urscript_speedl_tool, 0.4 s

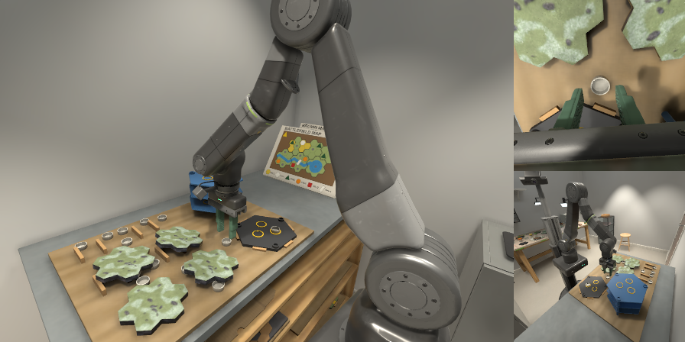R -70 397 617, 0 100 0, -75 0 66, 41. Base. Camera 458, 2 32 95, 100 -5 0

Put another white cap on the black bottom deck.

speedl(in_tool([-0.003, 0.002, 0.052, 0.00, 0.00, 0.00]), a=5)
rq_move(161)
set_base([0.000, 0.000, 0.000])
